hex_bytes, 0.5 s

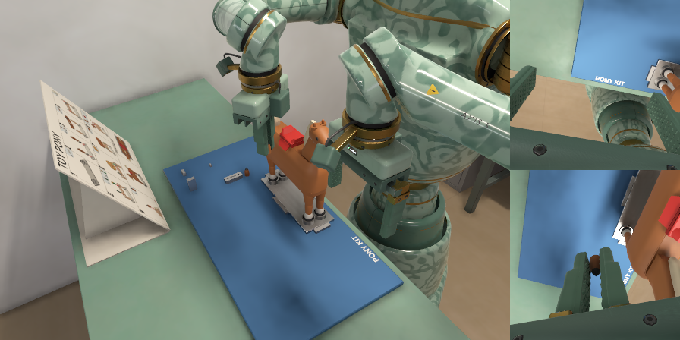R -14 407 552, 0 100 0, 51 0 86, 11. L 122 404 392, 0 100 0, -46 0 89, 110. Base. Camera 657, -5 64 76, 100 8 0

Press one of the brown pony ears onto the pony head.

528A4655880580255EFFF800800800800800800000800800800
